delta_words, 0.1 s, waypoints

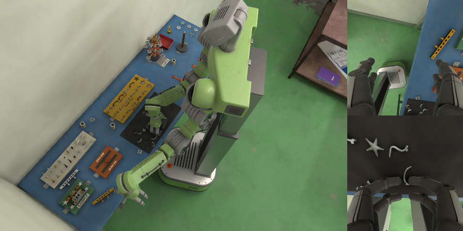R 45 1498 697, 18 98 -8, 42 0 91, 14, tips 18 -15 131, 18 15 131, -18 15 131, -18 -15 130. L -90 1377 284, 0 100 0, -93 0 38, 126, tips 18 74 147, 18 -74 147, -18 -74 147, -18 74 147. Base. Camera 1505, 8 88 47, 100 -9 0

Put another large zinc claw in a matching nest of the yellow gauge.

R down 2 tipaway 0 close 10t500506500i500494500m500495500r500505500 L right 0 B500500500
